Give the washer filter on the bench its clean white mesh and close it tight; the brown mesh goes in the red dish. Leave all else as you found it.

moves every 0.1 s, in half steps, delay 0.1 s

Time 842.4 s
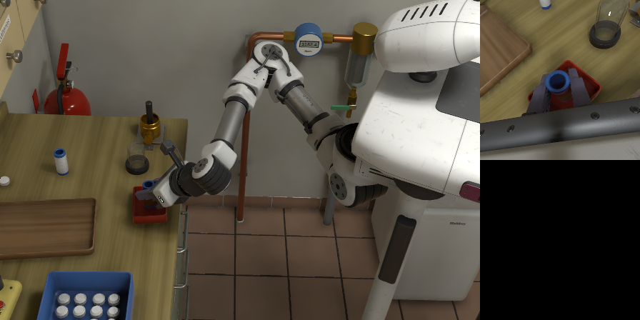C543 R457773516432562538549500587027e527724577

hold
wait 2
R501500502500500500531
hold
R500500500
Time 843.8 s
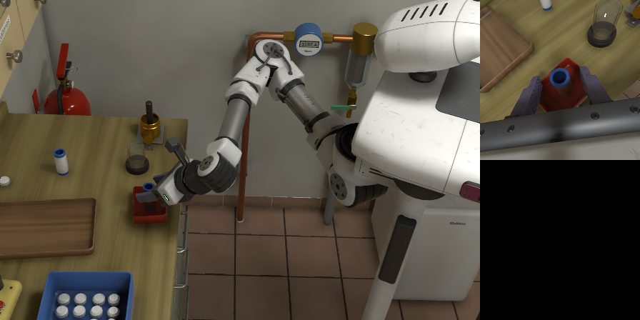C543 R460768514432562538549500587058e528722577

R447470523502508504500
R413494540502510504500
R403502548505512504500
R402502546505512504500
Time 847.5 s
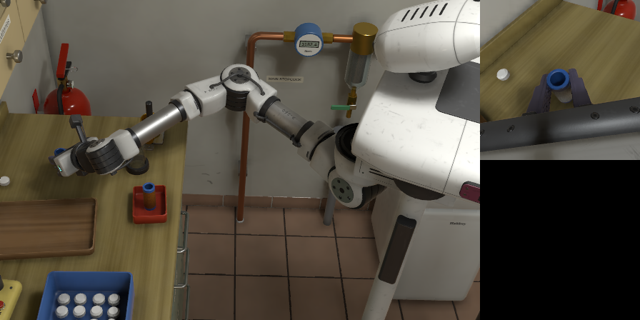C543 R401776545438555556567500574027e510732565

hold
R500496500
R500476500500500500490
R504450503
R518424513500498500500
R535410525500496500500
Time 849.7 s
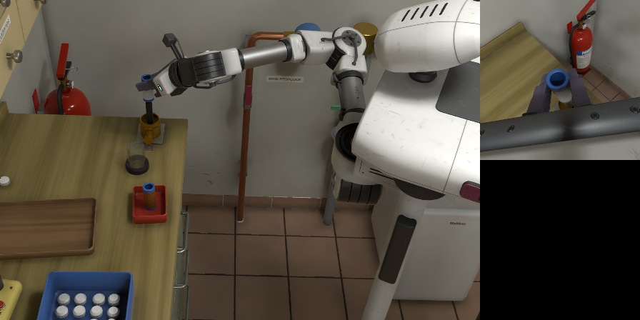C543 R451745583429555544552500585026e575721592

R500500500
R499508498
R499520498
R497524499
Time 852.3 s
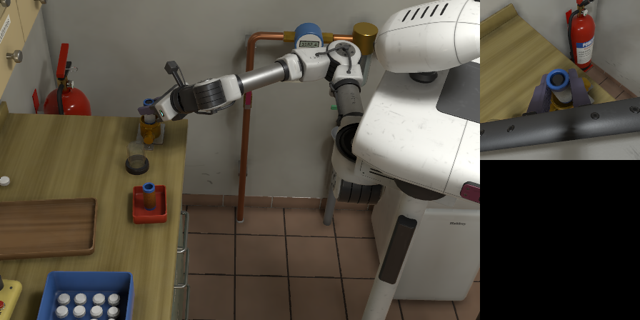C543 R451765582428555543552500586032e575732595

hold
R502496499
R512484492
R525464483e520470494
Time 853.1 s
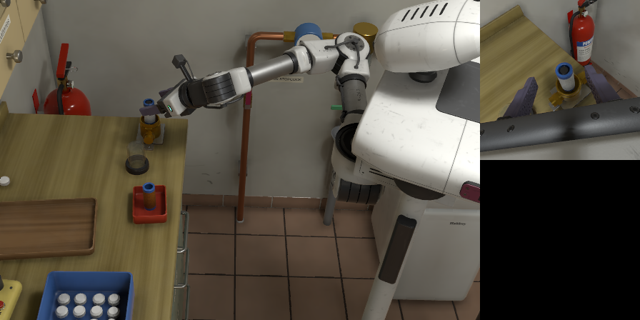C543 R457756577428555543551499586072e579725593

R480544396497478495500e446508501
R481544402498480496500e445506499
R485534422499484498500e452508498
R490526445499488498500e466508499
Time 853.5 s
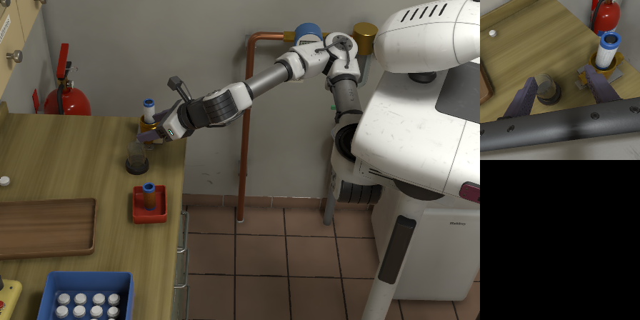C543 R455761555424557531537499593072e570725593

R494514471
hold
hold
R500500500
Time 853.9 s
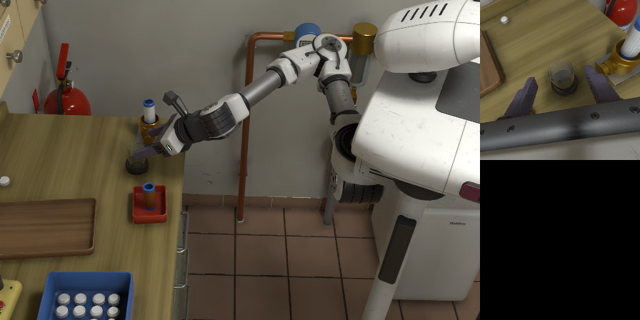C543 R454765547423558527532499595072e565726593

R498502501
R490514503
R480528508
R471540510
R468542512
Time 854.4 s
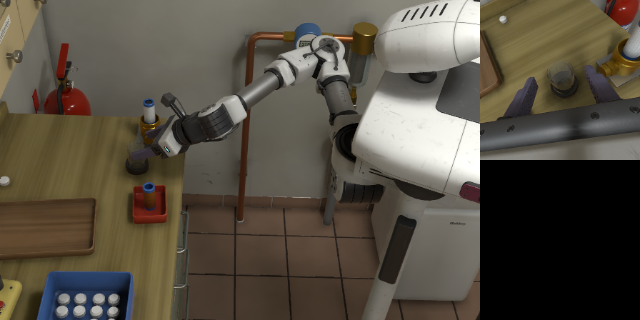C543 R452767548423558526532499595072e563728593

R471538510
R477532507
R487518505
hold
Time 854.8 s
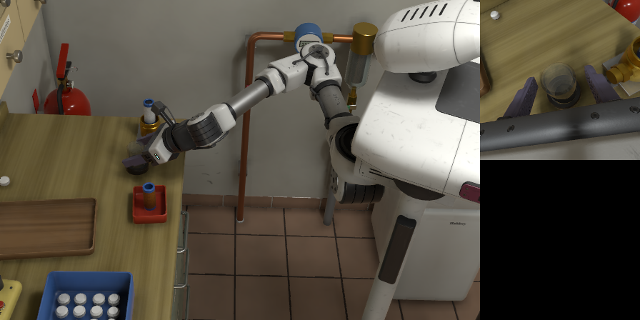C543 R446775550423558527532499595072e559734593

R500500500
hold
R500500500500498500465
hold
R500500500
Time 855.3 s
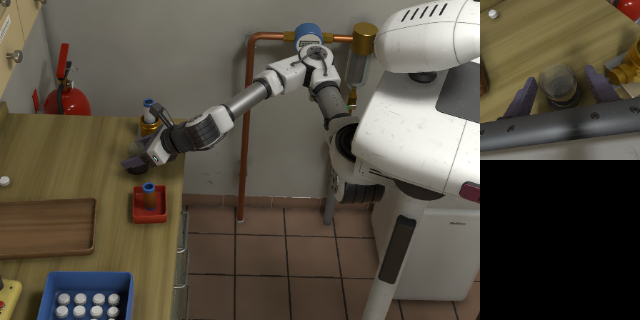C543 R445776550423558526532499595072e558734593

hold
hold
hold
hold
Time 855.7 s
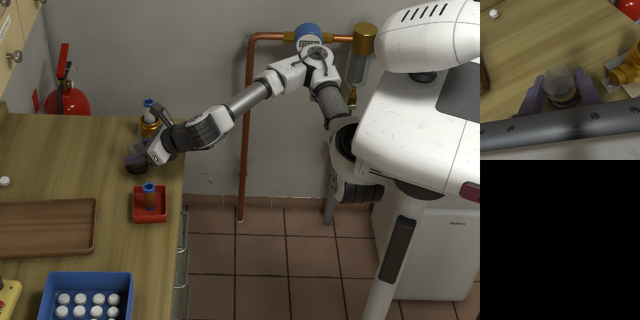C543 R445776550423558526531499595043e559735593

hold
R500496500500500500492
R500476500e500480496
R500450500e504464494
R502420499e509450491
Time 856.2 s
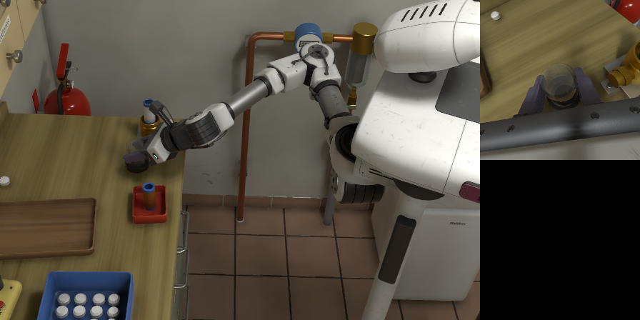C543 R445773550423558526531499595043e559733593

R500400500e512444489
R503390510500504500500e516440487
R504392525500506500500e521448489
R509406552500510500500e532460493
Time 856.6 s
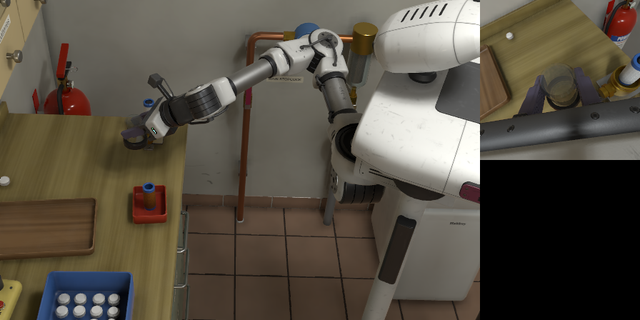C543 R445756551423558527532499595043e561722591

R513426579500516500500e541474497
R518452601498520501500e546488501
R517474608501522502500
R517502599501520502500
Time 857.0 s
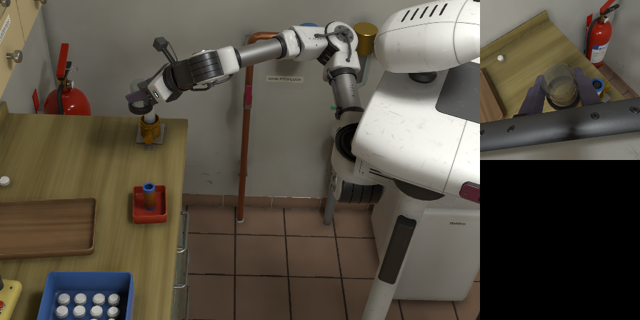C543 R448739569427559535543500590043e569716590

R514524580500516500500
R509544547500510500500
R503556519
R502562504
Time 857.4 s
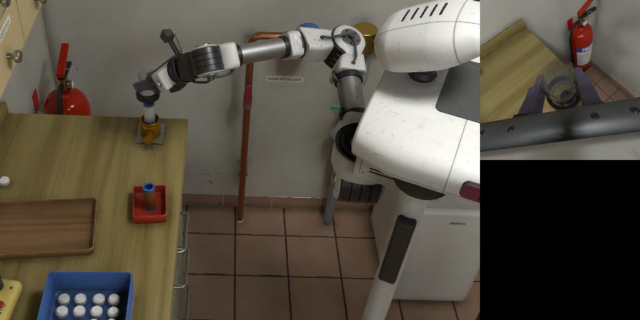C543 R451745582431558542552500586043e574719592

R500560500
R500554500
R499546498
R500528500
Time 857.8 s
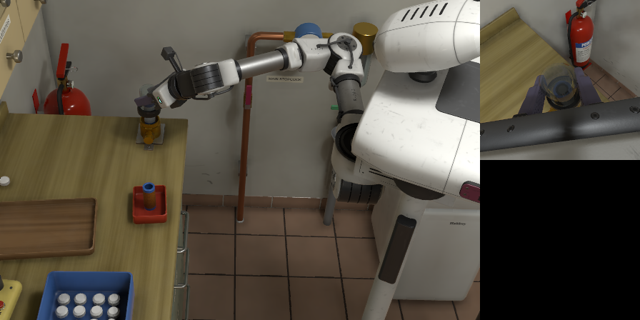C543 R451757582431558542552500585043e574726593

hold
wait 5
R500498500
hold
hold
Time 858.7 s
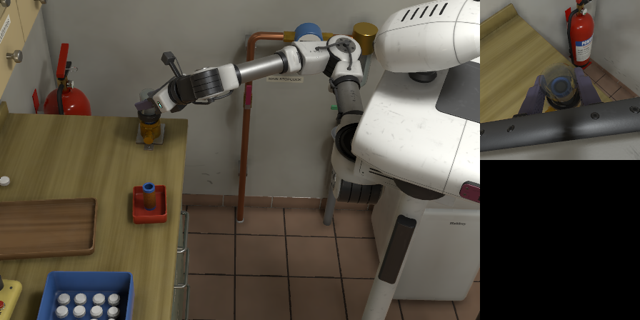C543 R451759582431558542552500586043e574728594

hold
R501506502
R498514501
R498518501
R500518500e500502500
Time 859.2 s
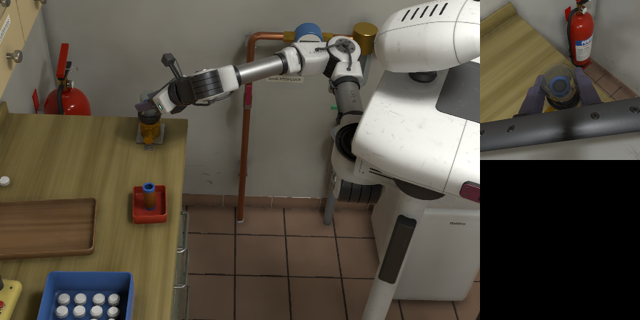C543 R451761583431558542552500586043e574728594

R500518500
R500516500
R498512501
R500504500
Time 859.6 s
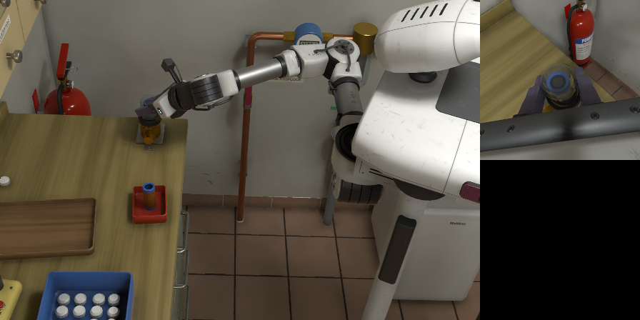C543 R451764583431558542552500585043e574729594

hold
hold
R500500500500500500529
hold
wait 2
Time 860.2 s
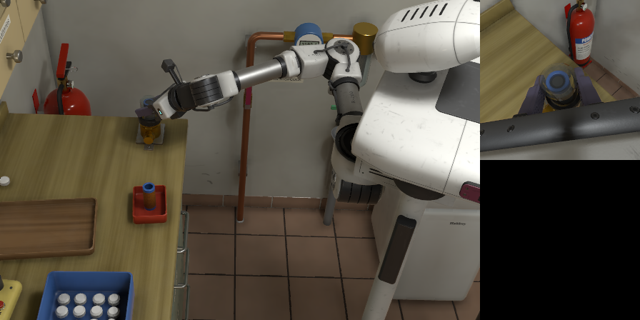C543 R451765583431558542552500586044e574730594

hold
hold
hold
hold
R500502500497498495500
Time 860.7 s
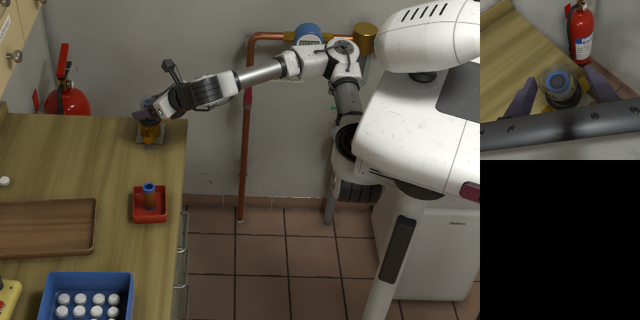C543 R451765583431558542552500586072e574730594

R502508499494494485500
R502510499492490475500
R504512498489488470500
R503512496487488466500
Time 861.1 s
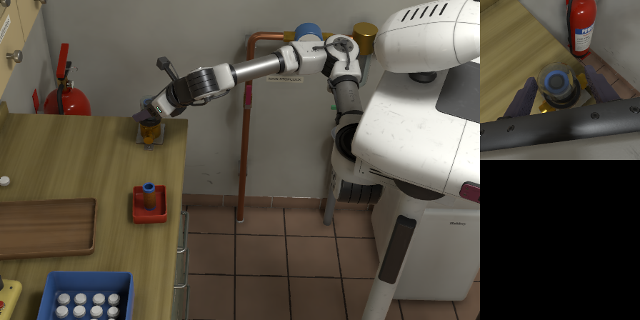C543 R451766583436568536547497588072e573727594

R504512495487488466500
R504512495487486466500
R505512497488486468500
R505512497488488468500
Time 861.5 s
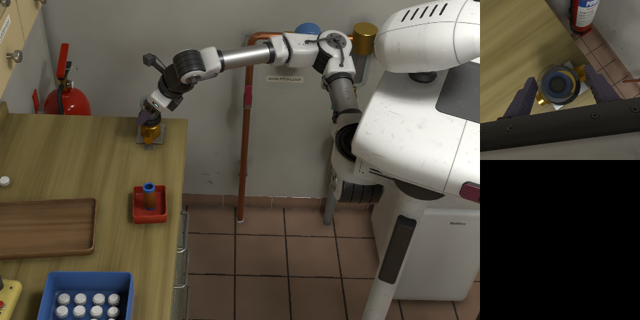C543 R452769582452585524538496593072e567723592

R505512497487488466500
R505510497487488466500
R507510496490486467500
R507510496490486467500
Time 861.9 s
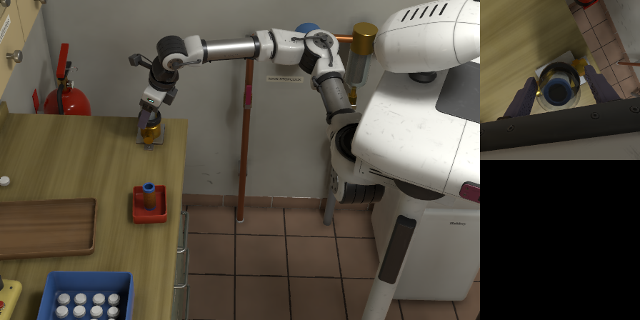C543 R453771581472595512528496596072e559723591

R507508496487488466500
R506508499488490468500
R505506497491490473500
R504504498493492481500
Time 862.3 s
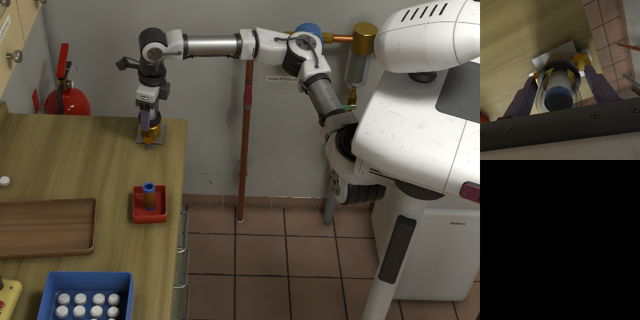C543 R455773580494600502519499598072e549723588

hold
hold
hold
R500500500500500500460
R500500500500500500460
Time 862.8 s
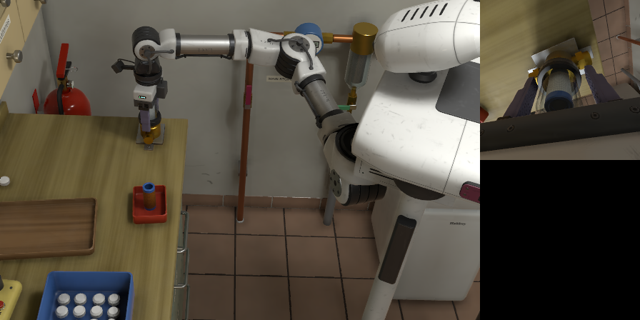C543 R455774580500600499516501599072e544723586

R500500500500500500460
R500500500500500500460
R501500502500500500490
R500500500500500500490
R501500502500506500490
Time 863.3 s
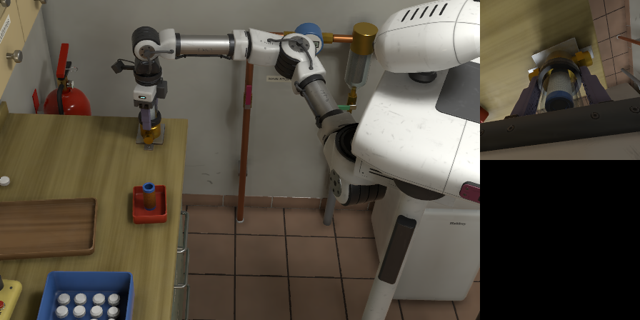C543 R455774580500600499516501599058e544723586

R500502500500540500500
R498502501501580502500
R498504501501600502500
R499504503500602500500
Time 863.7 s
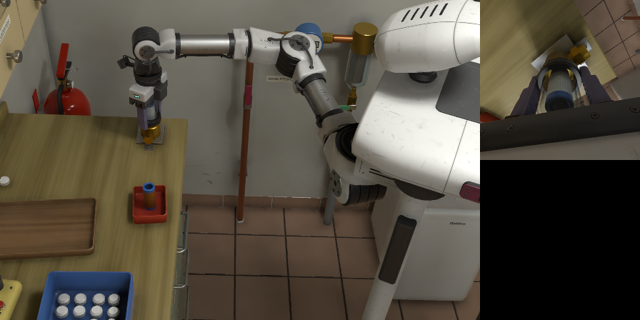C543 R455774580500600500542500591058e544722586

R499504503500604500500
R499504503501604502500
R499504503501604502500
R499504503501604502500
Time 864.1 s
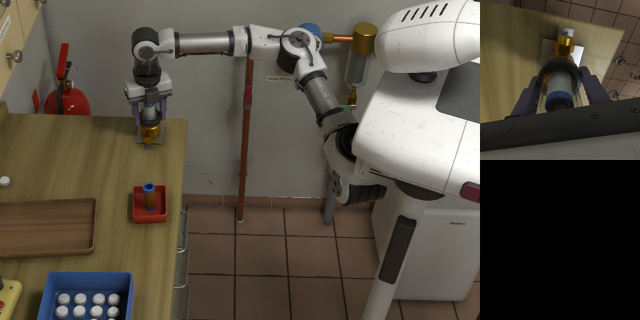C543 R455774580500600500595500531058e545718585

R500504504499604503500e502506504
R502504504499604503500
R502504504501604502500
R502504504501604502500
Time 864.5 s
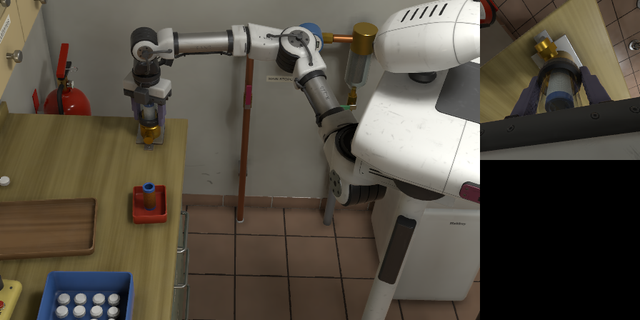C543 R454774580501600500591499459058e544717584

R502504504501604502500e507486496
R502504504501596502500
R504504503501562502500
R504504503501526502500
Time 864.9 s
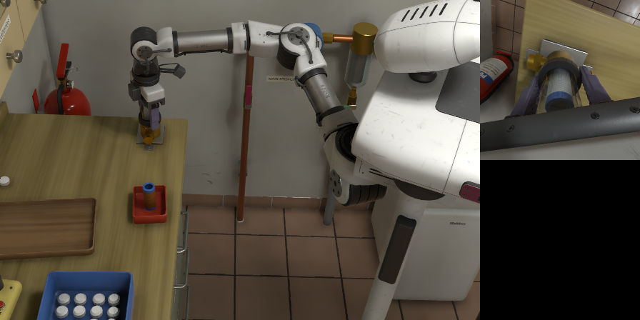C543 R454774580501600499545499410058e544714583

hold
hold
R504504503502500499512
hold
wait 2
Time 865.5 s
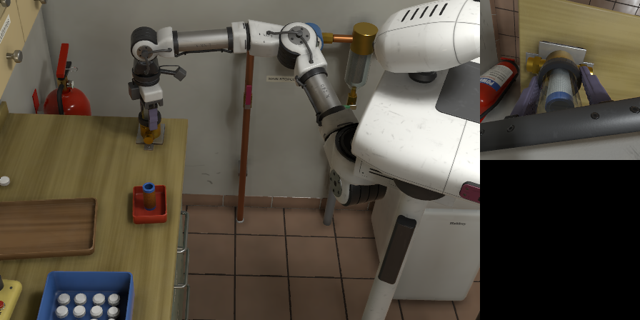C543 R454774580500600499539499408058e544713583

hold
hold
R500500500501492502500
R500500500500454500500
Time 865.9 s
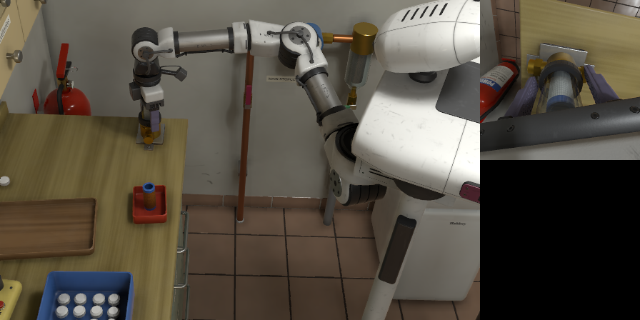C543 R455774580500600500539500408070e545713583

R500500500500412500500
R499500498502388499500
R500500500502384499500
R500500500502384499500
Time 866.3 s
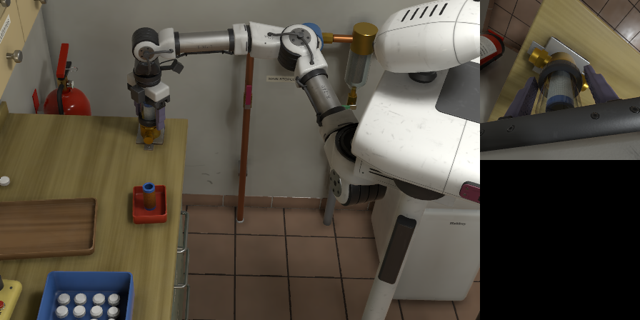C543 R455774580500600500580500440070e545716584

R500500500500386500500
R502500499501386497500
R500500500501384497500
R500500500502384499500
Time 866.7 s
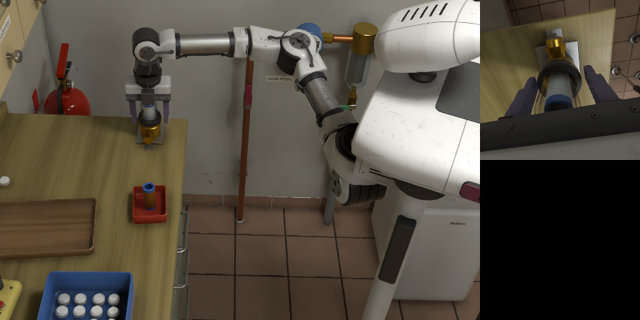C543 R455774580500600500600500507070e545720585

R500500500500386500500
R500500500500386500500
R500500500500384500500
R500500500500384500500
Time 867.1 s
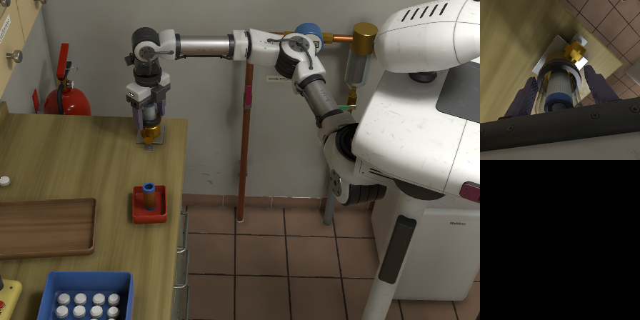C543 R455774580500600500555500584070e544724586

R500500500502384499500
R500500500502384499500
R500500500501384497500
R500500500501386497500
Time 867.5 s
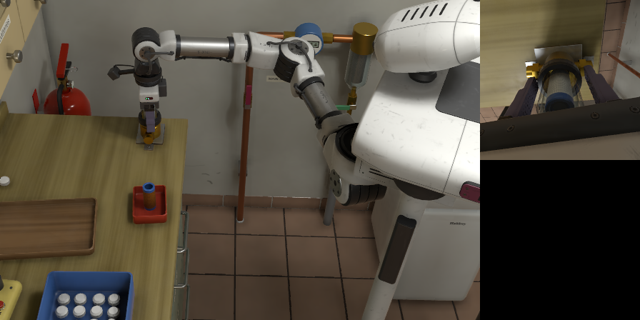C543 R455774580500600500486500599070e544727587

R500500500500386500500
R500500500500384500500
R500500500500384500500
R499500498502384499500
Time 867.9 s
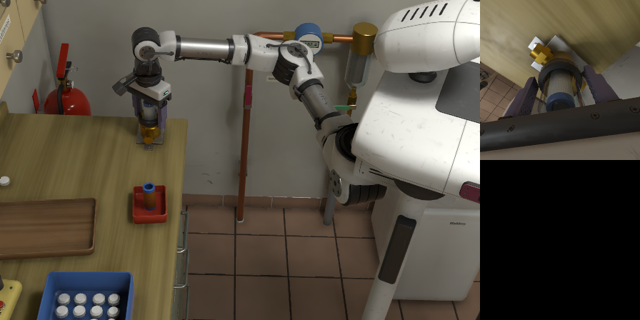C543 R455774580500600500413500548070e544729588

R500500500501386497500
R500500500501384497500
R500500500500384500500
R500500500500384500500
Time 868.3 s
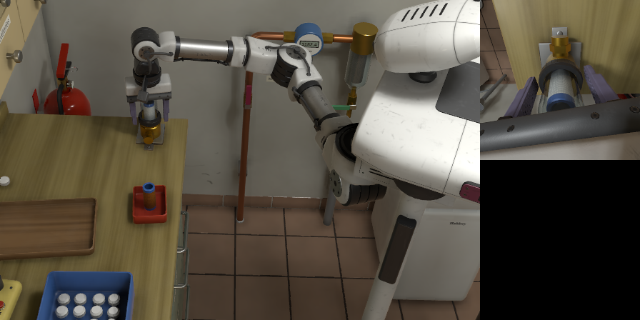C543 R455774580500600500405500469070e543731588

R500500500502386499500
R500500500502386499500
R500500500501392497500
R500500500499430498500
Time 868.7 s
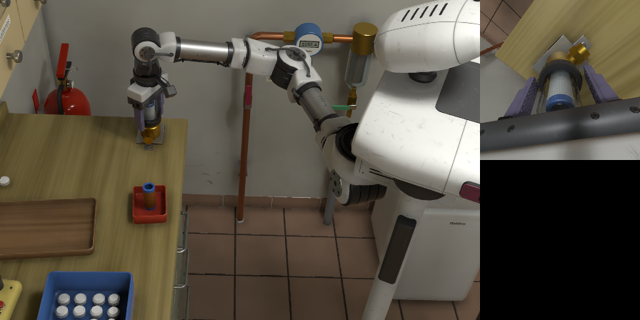C543 R455774580500600500458500409070e543733588

R500500500500472500500
hold
hold
R500500500500500500460
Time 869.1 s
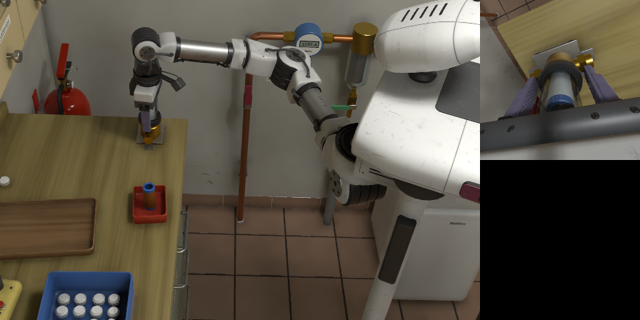C543 R455774580500600500488500401070e543733588

R499500498500500500460
R500500500500500500460
hold
R500500500500500500460
R500500500500500500490
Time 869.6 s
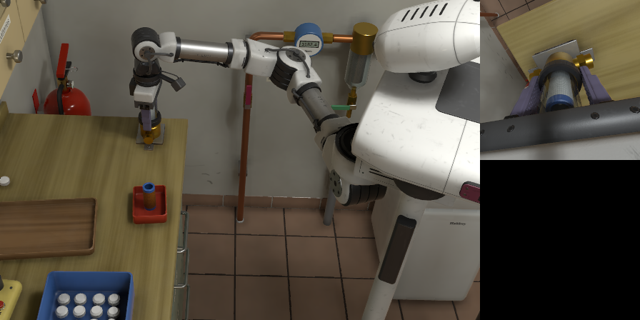C543 R455774580500600500488500401059e543733588

R500500500500508500490
R500500500500546500490
R498500501500588500500e503478496
R498500501498610501500
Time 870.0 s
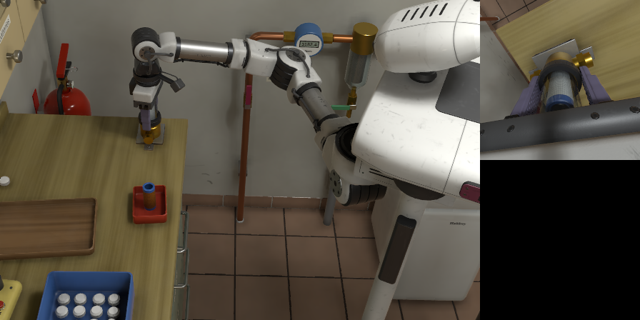C543 R455774580500600500483500401058e542733588

R499500503499614503500
R499502503499616503500e504482498
R501500502499616503500
R501500502499616503500
